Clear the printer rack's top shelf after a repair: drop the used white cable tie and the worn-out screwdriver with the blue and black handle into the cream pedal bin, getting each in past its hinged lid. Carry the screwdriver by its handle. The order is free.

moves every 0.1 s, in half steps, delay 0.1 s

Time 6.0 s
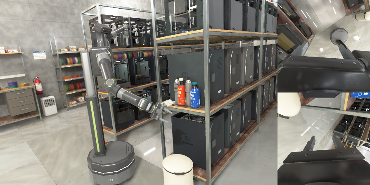C511 R542612541581557513551420532060e441549569 L468462816500600500507500400110e400434814

R498538501e505540502 L496540502e502538499
R498538501e505540502 L496540500e502538499
R498536501e503540501 L496538502e501536497
R498536501e503540501 L498538501e502534495
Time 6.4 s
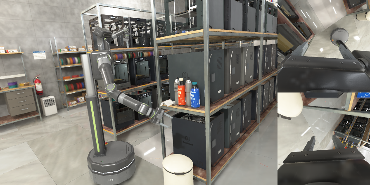C511 R542621541581557513551420532060e441557569 L468471816500600500507500400110e400443815

R498538501e503540501 L498538501e503536497
R498536501e503540501 L496538500e501536497
R498536501e503538501 L496538500e501536497
R498536501e503538501 L496538502e501536497
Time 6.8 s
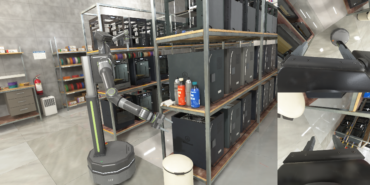C511 R542629541581557513551420532060e441566569 L468480816500600500507500400110e400451814

R498536501e503538501 L496538502e503534497
R498534501e502538499 L496536502e502534495
R498538501e504540500 L498540501e501536497
R498538501e504540500 L498540501e501536497
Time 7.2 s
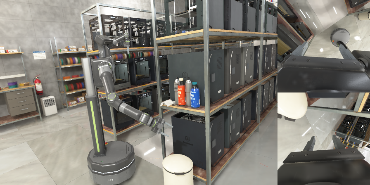C511 R542638541581557513551420532060e441575569 L468488816500600500507500400110e400460814

R498538501e504540500 L496540502e502538499
R497534499e502538499 L496536502e501536497
R498536501e504538500 L496538502e501536497
R498538501e505538502 L496538500e501536497
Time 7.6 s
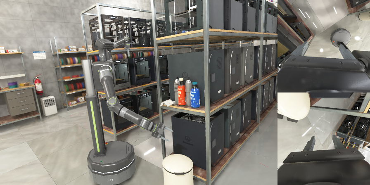C511 R542647541581557513551420532060e441584569 L468497816500600500507500400110e400469814

R498538501e505538502 L497538499e501536497
R500532500e502536499 L498534501e502532495
R500534500e502538499 L496536502e503534497
R498536501e502540499 L496538502e501538497
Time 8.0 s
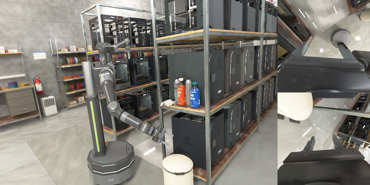C511 R542655541581557513551420532060e441592569 L468505816500600500507500400110e400477814

R498538501e503540501 L498540501e502538499
R498538501e503538501 L498540501e502536499
R498536501e503538501 L496538502e501536497
R498534501e502538499 L496536502e501536497
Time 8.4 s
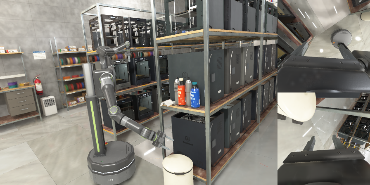C511 R542664541581557513551420532060e441601569 L468514816500600500507500400110e400486814

R498532501e500538500 L497534499e502532495
R498528501e498536496 L497530499e503528490
R498522501e496532495 L496524502e502524488
R498516501e499524498 L496518502e503516492
